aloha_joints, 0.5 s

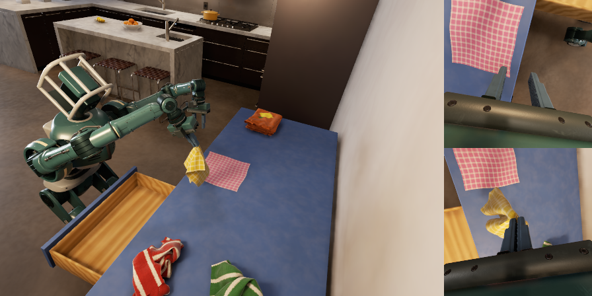R joints 125 3 -93 52 -72 80 -41, 578 48 1150, 44 28 -85, 89 0 46, 2. L joints 116 63 -86 91 -73 104 -58, 459 341 1049, 16 -17 -97, -99 0 -16, 38. Torso joints 266. Base. Camera 952 -758 1761, -25 78 -57, 93 37 10
[2.030, 1.107, -1.502, 1.592, -1.274, 1.814, -1.012, 0.35, 2.177, 0.048, -1.624, 0.909, -1.257, 1.400, -0.719, 0.02, 0.266, 0.000, 0.000, 0.000]

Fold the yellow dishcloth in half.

[2.031, 1.107, -1.502, 1.588, -1.277, 1.816, -1.016, 0.35, 2.174, 0.043, -1.623, 0.900, -1.260, 1.393, -0.724, 0.00, 0.266, 0.000, 0.000, 0.000]
